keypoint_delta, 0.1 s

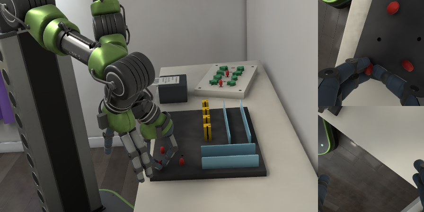R -129 482 755, 0 100 0, 63 0 -78, 126, tips 0 -75 146, 12 74 147, -12 74 147. L -60 612 932, 0 100 0, 98 0 19, 1, tips 0 10 145, 12 -10 147, -12 -7 146. Base. Camera 656, -4 42 90, 99 11 0

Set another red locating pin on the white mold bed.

R500500500 L500491500495500499504500501t500493497i500507498m500504498 B500500500
